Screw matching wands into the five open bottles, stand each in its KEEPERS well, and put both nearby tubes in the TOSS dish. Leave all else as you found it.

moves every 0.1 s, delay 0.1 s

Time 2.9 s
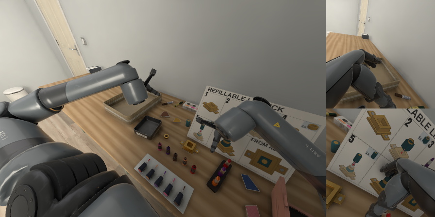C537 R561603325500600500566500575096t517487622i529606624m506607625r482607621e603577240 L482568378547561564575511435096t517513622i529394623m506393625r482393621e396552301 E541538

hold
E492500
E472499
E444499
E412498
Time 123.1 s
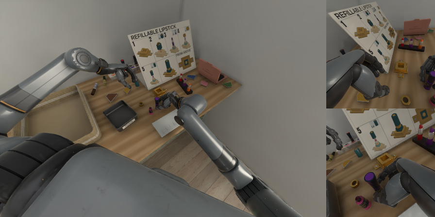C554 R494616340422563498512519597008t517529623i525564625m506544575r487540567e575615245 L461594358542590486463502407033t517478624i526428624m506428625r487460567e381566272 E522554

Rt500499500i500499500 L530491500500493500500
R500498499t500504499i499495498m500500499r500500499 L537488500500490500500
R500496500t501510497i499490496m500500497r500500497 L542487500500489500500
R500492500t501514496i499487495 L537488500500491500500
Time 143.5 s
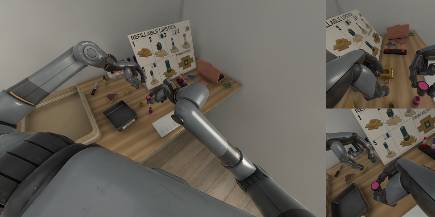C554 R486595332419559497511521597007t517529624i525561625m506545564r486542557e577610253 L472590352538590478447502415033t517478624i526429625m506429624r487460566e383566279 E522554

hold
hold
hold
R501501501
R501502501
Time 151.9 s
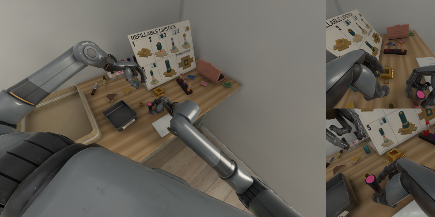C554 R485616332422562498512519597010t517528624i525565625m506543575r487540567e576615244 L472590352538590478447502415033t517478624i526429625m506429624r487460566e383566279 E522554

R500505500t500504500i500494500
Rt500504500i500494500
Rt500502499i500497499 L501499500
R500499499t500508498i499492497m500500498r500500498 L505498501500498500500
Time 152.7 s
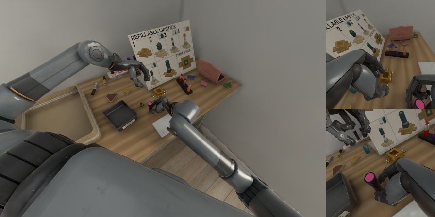C554 R485613331422562498513519597005t515531623i525560625m506543572r487541563e577614246 L480587353540590483457501409033t517478624i526429625m506429624r487460566e383560283 E522554

R512474508500503500500m500500497 L541488505500483500500
R518479512500505500500i499485495m500500497r500500497 L536489505501484500500e515466530
R522485513500506500500 L529490505501486499500e516502529
R524489515500507499500m500500497r500501497 L528491504500486499500e521525534
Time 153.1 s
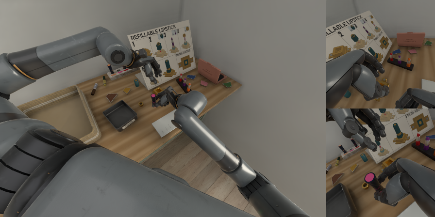C554 R492603336422562503519519596004t515531623i525560625m506544568r487541560e578612249 L495583356543590493480502402033t517478624i526429625m506429624r487460566e389548297 E522554

R532491522500510499500 L533490505500484500500e532529543
R541493527500513500500t504514496m500500497r500501498 L539489506501483500500e543523547
R544494528501514501500 L541488505501483500500e546516544
R539495524501512500500 L536489504500485500500
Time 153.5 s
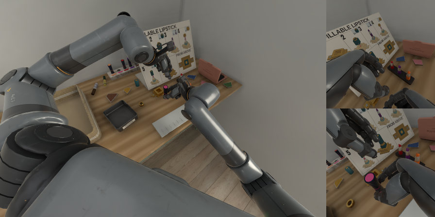C554 R509600347424562517536519591004t515531623i525560625m506544565r487542557e581610250 L511578359543590504505502400033t517478624i526429625m506429624r487460566e406559316 E522554

R522497514500507500500m500501498r500501499 L520493502500491500500
hold
hold
hold
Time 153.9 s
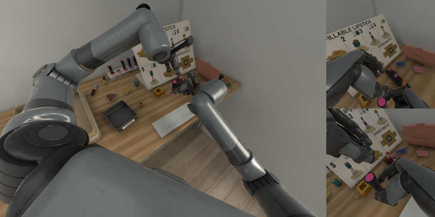C554 R515599351425562522541519589005t515531623i525560625m506545563r486543557e582610250 L516577359543590507513502401033t517478624i526429625m506429624r487460566e414560321 E522554

hold
hold
R500500500499500500500 L498503493501495500500t500498500
R499500501498500500500 L495505486501489500500t500493499i500503500m500502500r500500499
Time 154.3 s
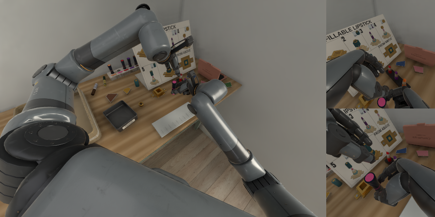C554 R514600351425562521541520589005t515531623i525560625m506545563r486543557e582610250 L516577358542590509516503401032t517478624i526429625m506429624r487460566e413560321 E522554

R499499501497500501500t505514496i499485494 L495507481500486501500t500498500i500501500m500501500r500500501
R499499501496500501500 L495508480500485501500t500494499i500504500m500503500r500500499
L496510487500490500500t500502500i500501500m500501500r500500501
L498511495t500499500i500502500m500502500
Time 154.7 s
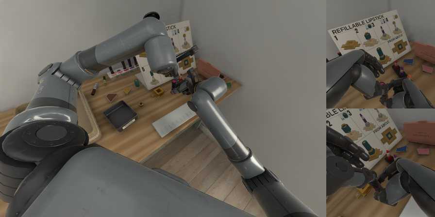C554 R514599352424562519541524588005t516531623i525560625m506545563r486543557e581609252 L514581352540590518534503406025t517473623i525432625m506431624r487460566e416560323 E522554

L499513499t500498500i500505500m500504500
L500513500
L500511500t500497500i500505500m500504500
L500508500t500498500i500504500m500504500
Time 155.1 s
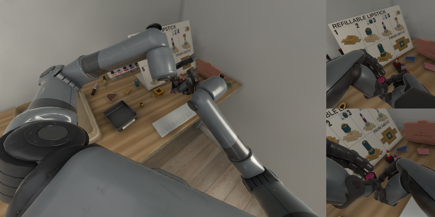C554 R514599352424563519541524588005t516531623i525560625m506545563r486543557e581609252 L513586351540590518534503406019t517471623i525436625m506435624r487460567e415562322 E522554

L500505500t500498500i500500499m500504500
Lt500499500i500502500m500501500
Lt501492498i500505499m500503499r500500498
R500500500500499500500 L500500500500501501500t501485495i499509498m500506497r500500497
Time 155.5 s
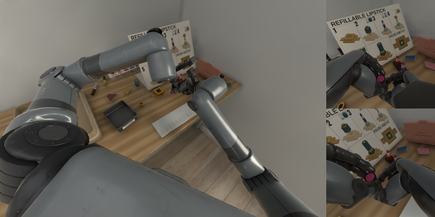C554 R514600352424563519541524588005t516531623i525560625m506545563r486543557e581609252 L513587351540590518534503406017t517470623i525438625m506437624r487460567e415562322 E522554

R500500501500492500500 L500500500500507501500t502482495i499509497m500508497
R501500503499484500500 L500500500500516500500t501482495i499510497m500509497r500500497
R500501505499473500500 L499501501499528500500t502483495r500500497e469494479
R499500506500462500500 L499501502499538500500r500500497
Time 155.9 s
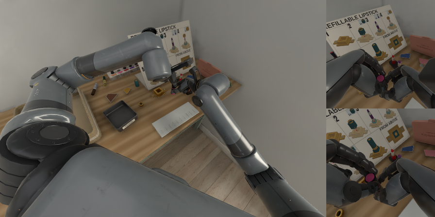C554 R514600352422563499519525595005t516530623i525560625m506545563r486543557e585605256 L513588351541591507511503401014t517468623i525439625m506437624r487460563e408561317 E522554

R499499506500457500500 L499500502500543499500m500509496r500500497
R499498506500457501500 L499499502500543499500
R498498505500460501500 L500499503500539499500t502485495r500499497e495509493
R497498504500465501500 L500499504500535498500t501488497i499507498m500506498r500500498
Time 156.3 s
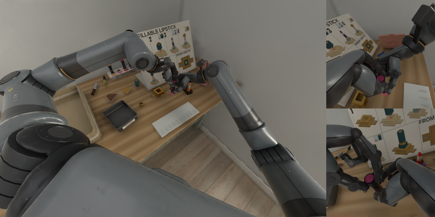C554 R514600353437563453459524588005t516530623i525560625m506545563r486543557e585590272 L513588351537591481450502413014t517468623i525439625m506437624r487460559e400560310 E522554

R498498503500475500500 L500500503499525498500t500496499i500502499m500502499r500500501
R498498501500484500500 L501499501500516499500t500501500i500499500m500499500
R499499499500492500500 L501500499500508500500t500501500i500499500m500498500
Lt500501500i500498500m500498500
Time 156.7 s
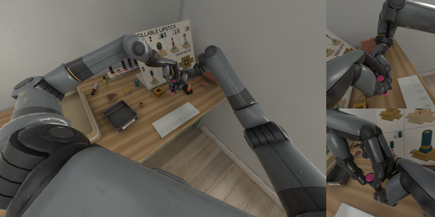C554 R513599353452562438437524573005t516530623i525560625m506545563r486543557e578581281 L513587351532590470429502430017t517470623i525437625m506436624r487460560e403565311 E522554

Lt500502500i500498500m500497500
R500500500500502500500 L500500499500498500500t500505500i501493500m500495500r500500501
R501500500500511500500 L500500499500490500500t500506500m500496500r500500504
R503500498500521499500 L500499499500480500500t500504500r500500505
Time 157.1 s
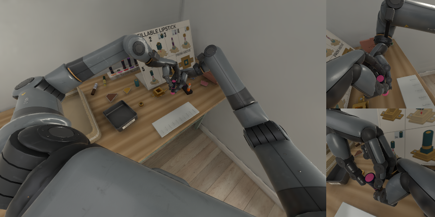C554 R513600353448562441442525577005t516530623i525560625m506545563r486543557e580583278 L513588351534590472433502426026t517474623i525432625m506431624r487460561e402563310 E522554

R504500495500531499500 L500499497500470501500i500499500e492484496
R504501494500537500500e520534460 L500500496500463501500r500500503e499489501
R503501494500542500500e513535458 L500500497501458500500e509496510
R501501494500546500500e503534461 L500500498501454500500
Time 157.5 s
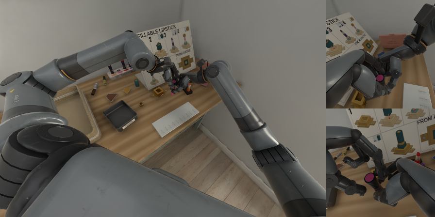C554 R514600353426563476491525596005t516530623i525560625m506545563r486543557e589597263 L513588351542590493480502402029t517476623i526431625m506431624r487460566e401559311 E522554

R499500493501543500500e492529469 L500498499501456500500t500496500i499506500m500505500
R499499495501534501500 L501498499501464500500t500494500
R499499497500523501500 L501499498501477501500t500496500i499506500
R499500499500511500500t505515496i499486495 L501500499500489501500t500497500i500505499m500505500
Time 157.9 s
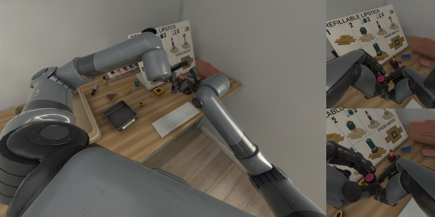C554 R514599352423562517539524589005t516530623i525560625m506545563r486543557e584607253 L513587351540590517532503405019t517472623i525436625m506435624r487460566e414562321 E522554

Lt500497500
Li500501500m500504500
Lt500495499i500503500m500502499
R500500501500496500500 L500500499500504500500t501488496i499507498m500505497r500500497
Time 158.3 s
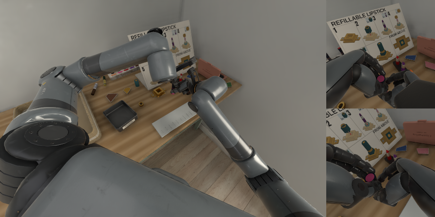C554 R514599352424562519541524588006t517530624i525560625m506545563r486543557e584607253 L514587351539590518535503406017t517471624i525438625m506437625r487460566e416562322 E522554

R500500502500489500500 L500500500500511500500t502482494i499510497m500508496
R500501503499479499500 L499501501500521500500m500509496r500500497
R500501505499468499500 L499501502499532501500t502483495i499510497m500510497r500500497
R499500506499460500500 L499500502499540500500r500500497e468491474
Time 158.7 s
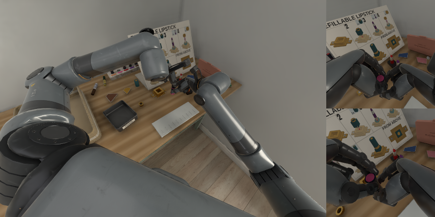C554 R514600352423563495513524596006t517530624i525560625m506545563r486543557e588601258 L513588351542591504505503400014t517469623i525439625m506438624r487460563e406559316 E522554

R499500507500457501500 L499499502499544499500r500500497
R498499506500458501500 L500499502500542499500m500510496r500500497
R498498505500461501500 L500498503501538498500t501484495i499509497m500509496
R498498504500468501500 L500499503500532498500t501491498i500505499m500505498r500500499
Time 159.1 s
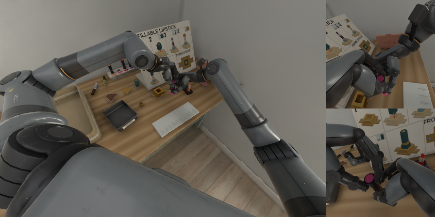C554 R514600353440563450455524586006t518529624i525559625m506545563r486543557e586587274 L513588351537591479446502416013t517469623i525440625m506438625r487460559e400560310 E522554

R498498502500478500500 L500499502500522499500t500499500i500501500m500501500r500500501
R498499500500487500500 L501500500500512500500t500501500i500499500m500499500r500500502
L501500499500505500500t500501500i500498500m500498500
Lt500501500i500498500m500497500
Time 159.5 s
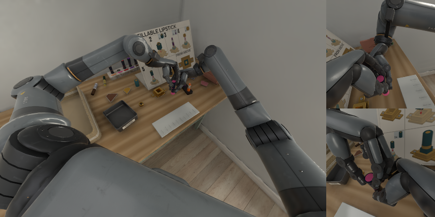C554 R513600353452562438436524573006t518529624i525559625m506545563r486543557e579580281 L513588351532590470429502430017t517471623i525438625m506437625r487460561e402564311 E522554

Lt500502500i500497500m500497500
R501500500500505499500 L500500499500495500500t500506500i501493500m500494500r500500502
R502500499500514499500 L500500499500486500500m500496500r500500504
R503501497500525500500t502517495i499488495 L499500498500475500500t500503500r500500504e491487494
